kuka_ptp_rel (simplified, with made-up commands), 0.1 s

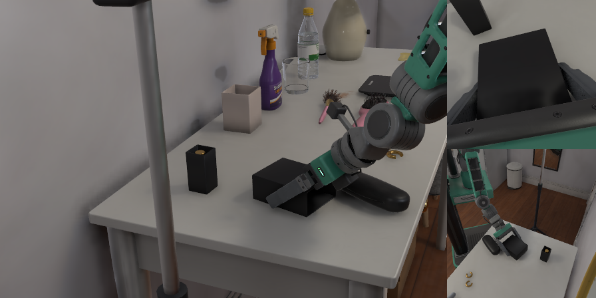R joints 88 13 54 89 -22 -21 -26, 202 -548 20, 37 -67 -65, -87 -49 0, 110. Torso joints 499. Camera 642 393 547, -28 -88 -39, -94 33 -5

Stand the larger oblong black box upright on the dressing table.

GRIP(107.0)
